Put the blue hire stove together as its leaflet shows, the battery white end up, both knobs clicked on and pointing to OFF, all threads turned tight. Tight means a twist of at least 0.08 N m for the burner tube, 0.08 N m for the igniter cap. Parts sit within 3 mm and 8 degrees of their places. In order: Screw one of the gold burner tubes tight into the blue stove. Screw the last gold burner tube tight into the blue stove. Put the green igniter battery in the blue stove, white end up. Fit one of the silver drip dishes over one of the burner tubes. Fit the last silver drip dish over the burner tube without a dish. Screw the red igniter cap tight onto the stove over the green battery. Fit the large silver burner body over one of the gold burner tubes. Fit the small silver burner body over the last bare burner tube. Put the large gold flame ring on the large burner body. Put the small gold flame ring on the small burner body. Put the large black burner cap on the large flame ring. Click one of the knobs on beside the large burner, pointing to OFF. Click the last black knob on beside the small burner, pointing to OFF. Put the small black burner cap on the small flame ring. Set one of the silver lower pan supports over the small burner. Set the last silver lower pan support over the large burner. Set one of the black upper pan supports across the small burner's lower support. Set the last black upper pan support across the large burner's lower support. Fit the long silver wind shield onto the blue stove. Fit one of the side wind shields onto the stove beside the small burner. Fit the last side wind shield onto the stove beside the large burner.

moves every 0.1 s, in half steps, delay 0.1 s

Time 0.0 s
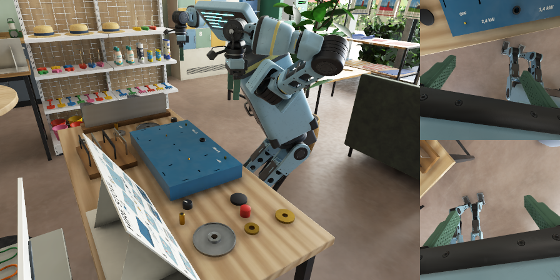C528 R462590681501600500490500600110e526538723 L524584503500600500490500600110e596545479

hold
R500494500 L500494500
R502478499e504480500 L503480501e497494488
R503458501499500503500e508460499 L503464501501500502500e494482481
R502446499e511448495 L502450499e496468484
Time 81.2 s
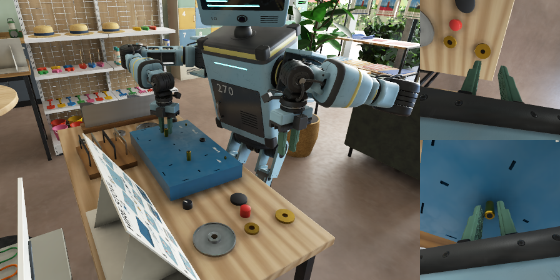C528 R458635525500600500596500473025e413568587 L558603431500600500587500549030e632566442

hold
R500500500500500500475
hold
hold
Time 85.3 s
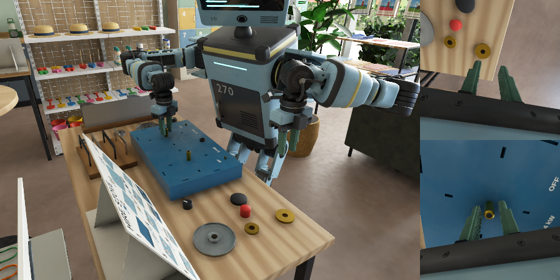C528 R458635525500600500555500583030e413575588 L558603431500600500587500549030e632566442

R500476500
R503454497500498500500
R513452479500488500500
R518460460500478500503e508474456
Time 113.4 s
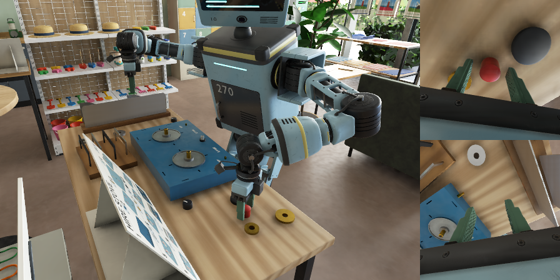C528 R415603571500600500479500598050e426567646 L530651422500600500551500586057e603574429

L500500500500500500460
L500500500500500500460
L500500500500500500460
L500500500500500500490
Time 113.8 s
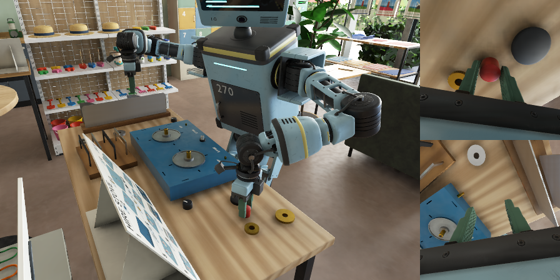C528 R415603571500600500479500598050e426567646 L530651422500600500551500586031e603574429

L500500500500500500490
L500500500500500500490
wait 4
L500474500
L500446500
L499422503
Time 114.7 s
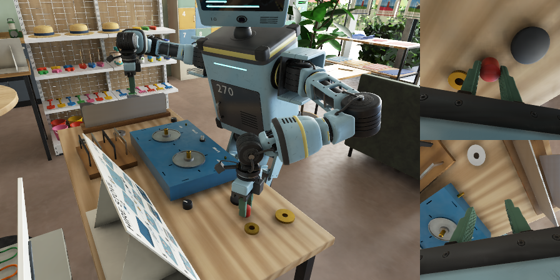C528 R415603571500600500479500598050e426567646 L530647422500600500551500586031e604572430

L497410508499498498500e507464501
L491408525499492498500e498462501
L482422546500484500500e491470499
L472446568500478500500
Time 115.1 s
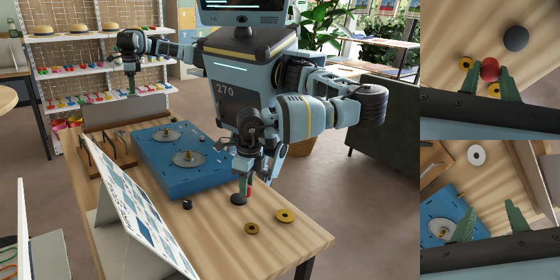C528 R415603571500600500479500598050e426566646 L529628426500600500547500588031e605565430

L468470585500474500500
L464486591500470500500
L463496593503470501500
L463502595503470501500e437490494
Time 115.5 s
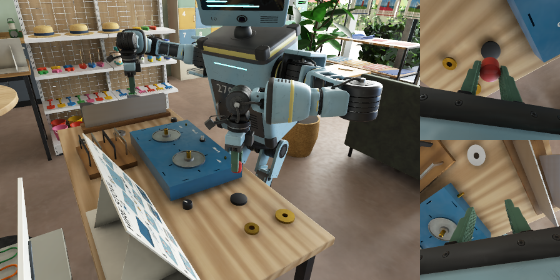C528 R415603571500600500479500598050e426566646 L522622444500600499528501596031e595563428

L463500595501468502500e431486496
L464500592500468500500e424488499
L464500592500470500500e419490503
L463500595501470502500e411490511
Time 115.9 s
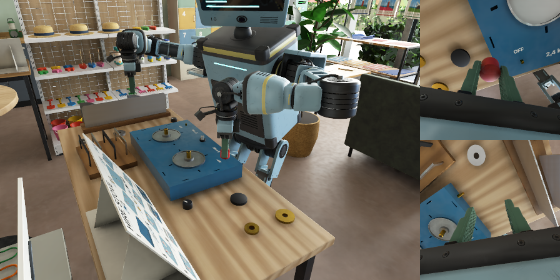C528 R415603571500600500479500598050e426567646 L514622465500600500505500600031e578560428

L463500595501470502500e407488516
L463500595501470502500
L464500592501468502500
L464500592503468501500
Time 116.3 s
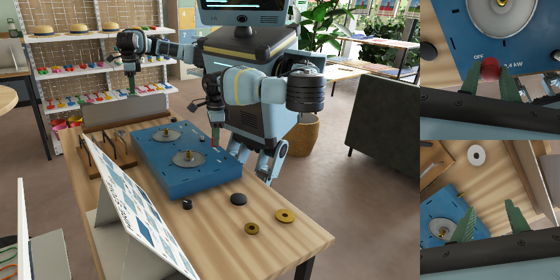C528 R415603571500600500479500598050e426566646 L506622486500600499482501598031e557558433

L463500595502470499500
L463500593500470500500e405488552
L466502590501470502500
L475510566501478502500
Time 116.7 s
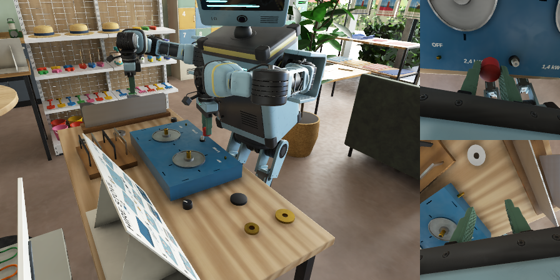C528 R415603571500600500479500598050e426567646 L498622507501600500460501591031e536557444

L484518541501486502500
L492522518
L498520505
L500512500
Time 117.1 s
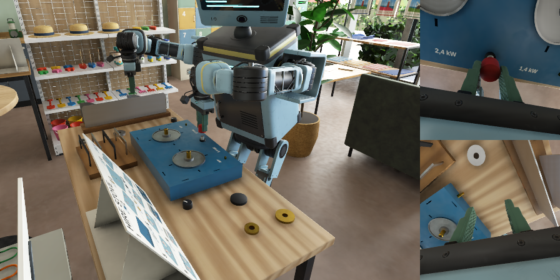C528 R415603571500600500479500598050e426567646 L495626515500600500451500587031e531559448

hold
hold
hold
L502510499
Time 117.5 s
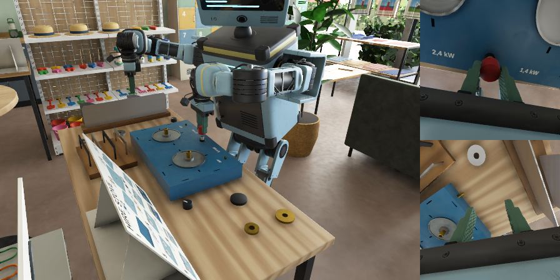C528 R415603571500600500479500598050e426567646 L495627515500600500451500587031e531560448

L502518499
L502518499
L500518500
L500518500
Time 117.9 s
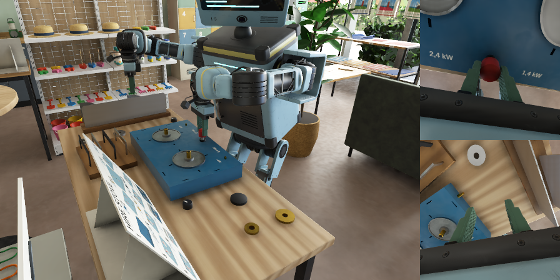C528 R415603571500600500479500598050e426567646 L495631515500600500451500587031e530562448

L500518500
L500516500
L500516500
hold
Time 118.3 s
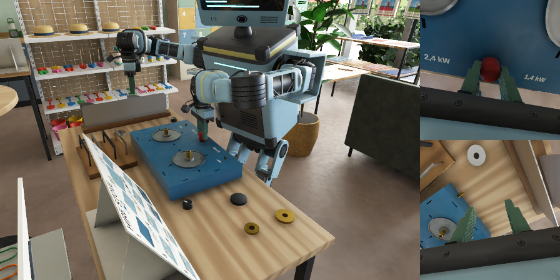C528 R415603571500600500479500598050e426566646 L495634515500600500451500587031e530564448

hold
L500506500500546500500
L500506500499592498500e498496501
L500506500499608498500
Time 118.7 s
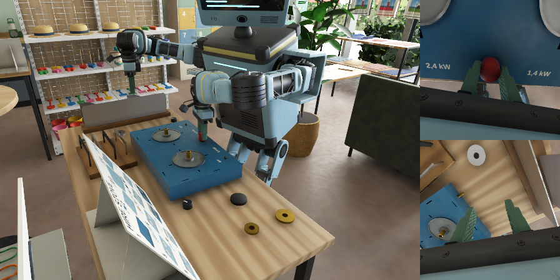C528 R415603571500600500479500598050e426567646 L495634515500600500483500599031e530564448

L500506500499610498500
L500506500499610498500
L500506500499610498500e497496503
L500506500497610499500
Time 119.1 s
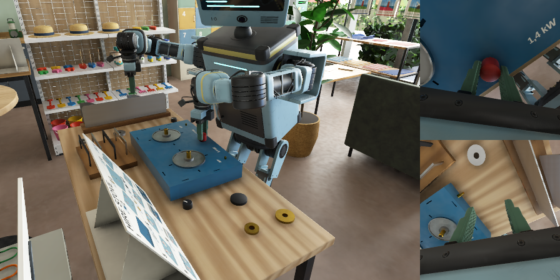C528 R415603571500600500479500598050e426567646 L495634515499600501561500579031e530563448

L500506500497612499500
L500504500497610499500
L500504500499610498500
L501504502499610498500e497496503
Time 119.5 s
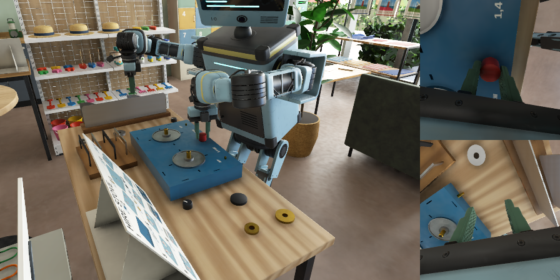C528 R415603571500600500479500598050e426567646 L495634515500600501600500508031e530563448

L503504501499610498500
L503504501499610498500
L503504501499610498500
L503504501499610498500e497496503
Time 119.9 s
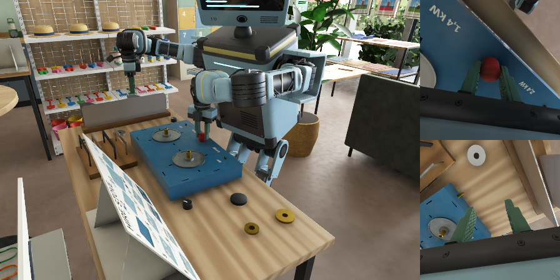C528 R415603571500600500479500598050e426566646 L495634515499600501573501431031e530563448

L502504499497610499500
L502504499497610499500
L502504499497610497500
L502504499497612497500
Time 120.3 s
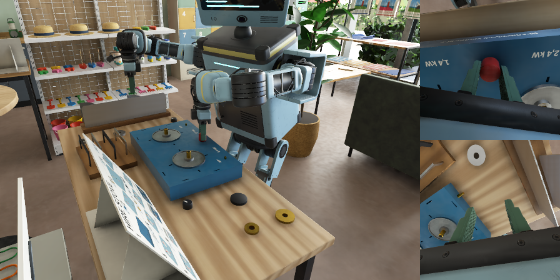C528 R415603571500600500479500598050e426566646 L495634515499600501498501400031e530562448

L502504499497610499500e497494503
L502504499497610499500
L502502499497602499500
L502502499497564499500
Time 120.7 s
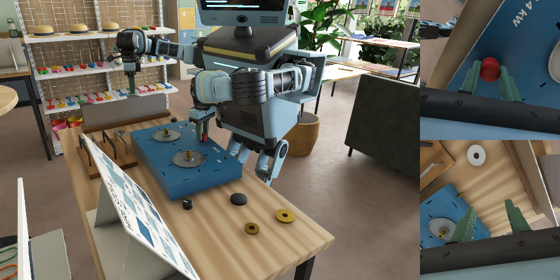C528 R415603571500600500479500598050e426567646 L495634515499600501427500432031e530562448

L502502499497524499500
hold
hold
L502502499497500499510
